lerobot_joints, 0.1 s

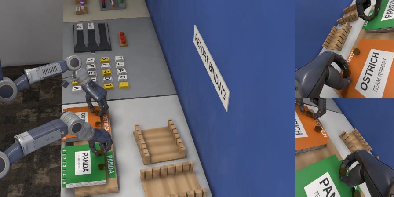R joints 49 31 -82 84 30 -51 1, 509 -103 929, 0 0 -100, 87 50 0, 16, tips 13 31 124, 24 62 125, 6 63 125, -10 41 64, -21 39 58. L joints -42 22 63 83 13 -73 -61, 507 158 930, 0 0 -100, -81 59 0, 29, tips 15 -25 125, 24 -69 125, 6 -69 125, -10 -41 66, -21 -39 60. Torso joints 766. Base. Camera 520 -1451 2135, 11 81 -58, 99 -14 0
{"right_j1.pos": 49.0, "right_j2.pos": 30.7, "right_j3.pos": -82.2, "right_j4.pos": 83.7, "right_j5.pos": 29.7, "right_j6.pos": -51.5, "right_j7.pos": 1.4, "right_grip.pos": 17, "right_thumb_x.pos": 12.7, "right_thumb_y.pos": 30.9, "right_thumb_z.pos": 124.1, "right_index_x.pos": 24.0, "right_index_y.pos": 61.5, "right_index_z.pos": 125.1, "right_middle_x.pos": 6.1, "right_middle_y.pos": 63.0, "right_middle_z.pos": 124.9, "right_ring_x.pos": -9.5, "right_ring_y.pos": 40.5, "right_ring_z.pos": 63.9, "right_little_x.pos": -20.9, "right_little_y.pos": 39.3, "right_little_z.pos": 57.8, "left_j1.pos": -42.4, "left_j2.pos": 21.5, "left_j3.pos": 63.5, "left_j4.pos": 83.0, "left_j5.pos": 12.7, "left_j6.pos": -72.8, "left_j7.pos": -60.8, "left_grip.pos": 30, "left_thumb_x.pos": 15.2, "left_thumb_y.pos": -24.9, "left_thumb_z.pos": 124.6, "left_index_x.pos": 24.1, "left_index_y.pos": -68.8, "left_index_z.pos": 125.1, "left_middle_x.pos": 6.3, "left_middle_y.pos": -68.9, "left_middle_z.pos": 125.4, "left_ring_x.pos": -9.7, "left_ring_y.pos": -40.5, "left_ring_z.pos": 65.9, "left_little_x.pos": -21.5, "left_little_y.pos": -39.3, "left_little_z.pos": 59.6, "t1.pos": 766.1, "forward.pos": 0.0, "left.pos": 0.0, "turn_left.pos": 0.0}

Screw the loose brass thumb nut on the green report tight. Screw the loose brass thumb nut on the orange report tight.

{"right_j1.pos": 44.0, "right_j2.pos": 22.8, "right_j3.pos": -75.8, "right_j4.pos": 86.2, "right_j5.pos": 7.3, "right_j6.pos": -57.5, "right_j7.pos": 25.3, "right_grip.pos": 0, "right_thumb_x.pos": 21.3, "right_thumb_y.pos": 74.6, "right_thumb_z.pos": 100.6, "right_index_x.pos": 19.9, "right_index_y.pos": 40.2, "right_index_z.pos": 116.3, "right_middle_x.pos": 5.2, "right_middle_y.pos": 43.1, "right_middle_z.pos": 115.1, "right_ring_x.pos": -9.5, "right_ring_y.pos": 40.5, "right_ring_z.pos": 61.0, "right_little_x.pos": -20.6, "right_little_y.pos": 39.3, "right_little_z.pos": 56.5, "left_j1.pos": -42.4, "left_j2.pos": 21.6, "left_j3.pos": 63.5, "left_j4.pos": 83.0, "left_j5.pos": 12.6, "left_j6.pos": -72.8, "left_j7.pos": -60.8, "left_grip.pos": 30, "left_thumb_x.pos": 15.7, "left_thumb_y.pos": -24.7, "left_thumb_z.pos": 124.4, "left_index_x.pos": 24.1, "left_index_y.pos": -68.7, "left_index_z.pos": 125.1, "left_middle_x.pos": 6.4, "left_middle_y.pos": -68.9, "left_middle_z.pos": 125.1, "left_ring_x.pos": -9.7, "left_ring_y.pos": -40.6, "left_ring_z.pos": 66.1, "left_little_x.pos": -21.3, "left_little_y.pos": -39.3, "left_little_z.pos": 59.6, "t1.pos": 766.0, "forward.pos": 0.0, "left.pos": 0.0, "turn_left.pos": 0.0}
